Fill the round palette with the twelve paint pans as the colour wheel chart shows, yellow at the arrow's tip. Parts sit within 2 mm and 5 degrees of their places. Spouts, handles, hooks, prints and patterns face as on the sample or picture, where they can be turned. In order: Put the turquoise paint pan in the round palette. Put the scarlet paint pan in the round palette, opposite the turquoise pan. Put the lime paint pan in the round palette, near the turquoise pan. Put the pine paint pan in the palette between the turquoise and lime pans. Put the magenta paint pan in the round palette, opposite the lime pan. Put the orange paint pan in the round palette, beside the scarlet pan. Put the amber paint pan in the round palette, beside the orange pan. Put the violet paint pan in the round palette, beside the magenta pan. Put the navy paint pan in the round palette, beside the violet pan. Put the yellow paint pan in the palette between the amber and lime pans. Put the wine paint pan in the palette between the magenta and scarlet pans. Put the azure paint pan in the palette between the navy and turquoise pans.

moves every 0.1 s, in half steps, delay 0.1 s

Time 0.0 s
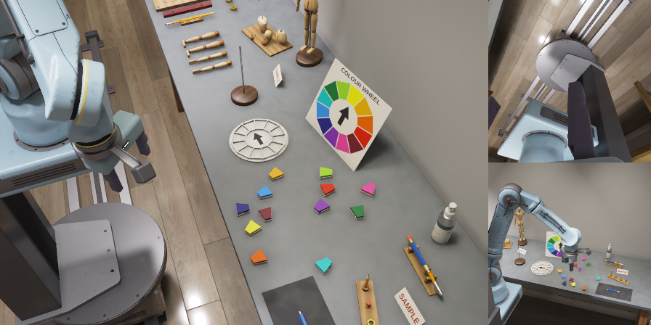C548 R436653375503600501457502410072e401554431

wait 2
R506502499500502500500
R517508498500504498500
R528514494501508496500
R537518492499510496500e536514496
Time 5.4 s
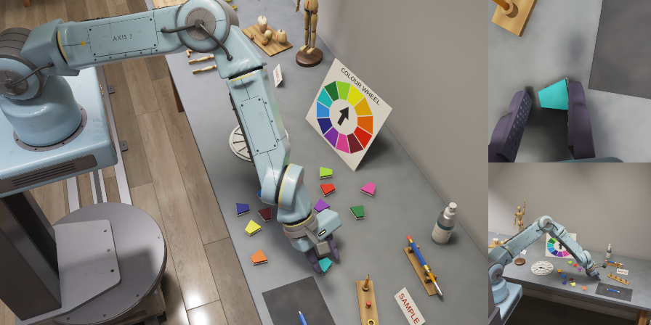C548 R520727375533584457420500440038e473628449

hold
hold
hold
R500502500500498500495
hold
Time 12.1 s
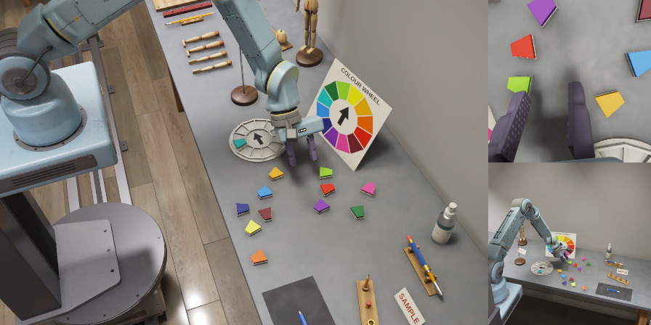C548 R514716435517585449405500468039e463605476

R552524461e526542440
R532524475502504498500e518534455
R517522487e513526470
R507514495
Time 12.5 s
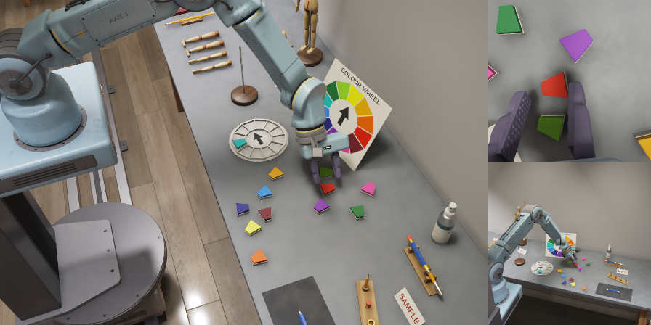C548 R525721426515585449404500472039e468614463

hold
hold
hold
R502512502
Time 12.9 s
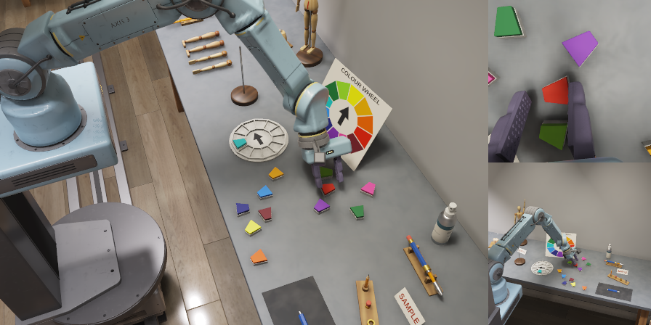C548 R526723425515585449404500472039e469615462

R503522503
R504524501
R502516500
R500510500
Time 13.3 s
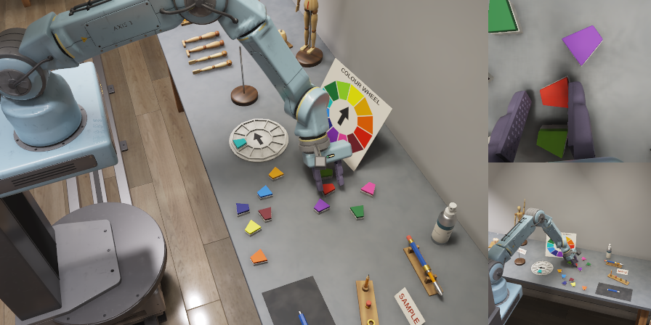C548 R527727426515585449404500472039e470619462

R500506500498500500486
R500504500
hold
hold
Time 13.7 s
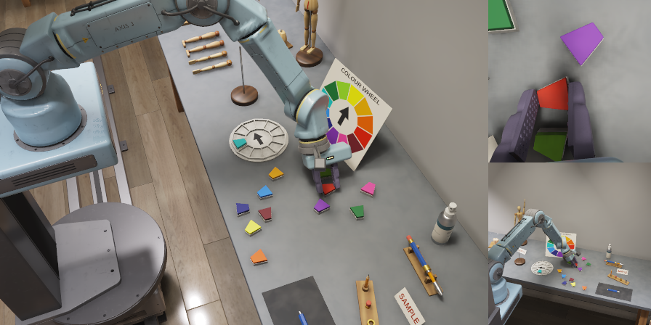C548 R527728426515584449404500472029e471620463

hold
hold
R500488500500500500495
R500476502500498500500
R495462513502490500500
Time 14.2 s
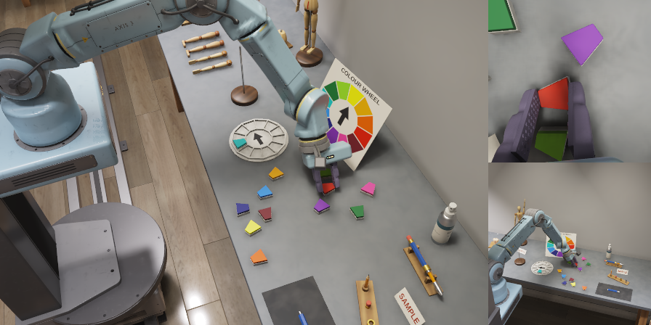C548 R527726426515584449404500472029e470620463

R490460526502480502500
R490464537502472502500
R489476541504466501500
R487484538504462501500
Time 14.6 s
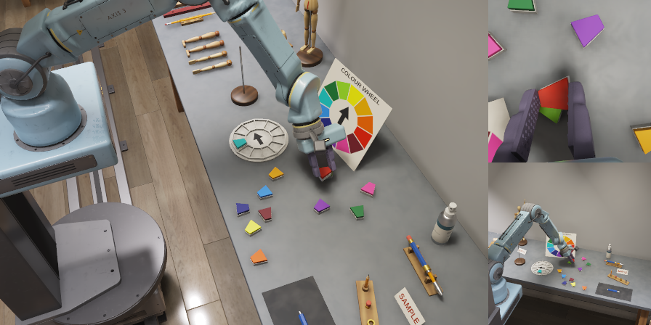C548 R525719432523585453410500456029e467611465

R488488536503460503500
R491492531503460503500
R492494527503462503500
R493496523502462502500
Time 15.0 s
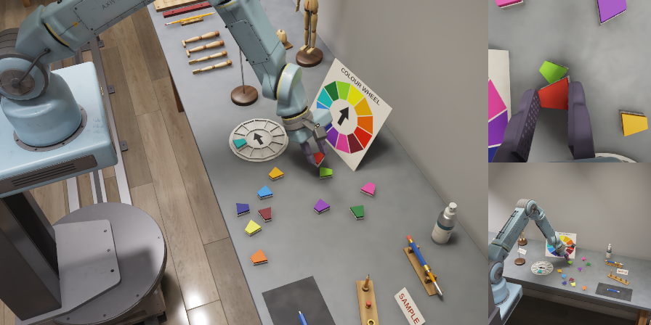C548 R523716439534587464427500432029e463604470

R495498521502462502500
R495498521502462502500
R494500519502462502500
R495498521502460502500
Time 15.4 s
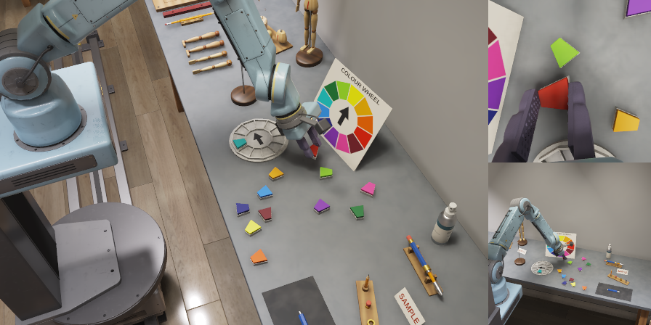C548 R521716444540588476449500414029e461604480

R496496520502460500500
R494498519502462500500
R493500521500462502500
R493498521500462502500
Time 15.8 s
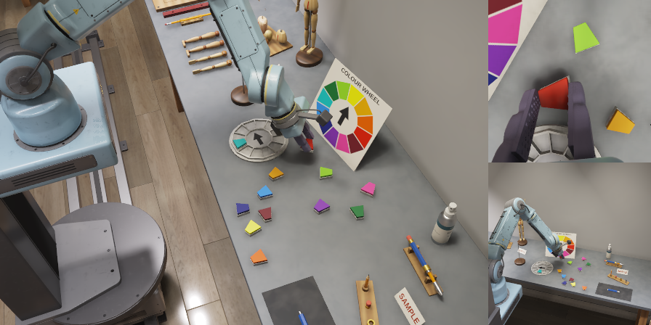C548 R520715448544589489477500403029e460607489

R493498521500462502500
R494500519502462500500
R494500519502460500500
R492500519500460500500
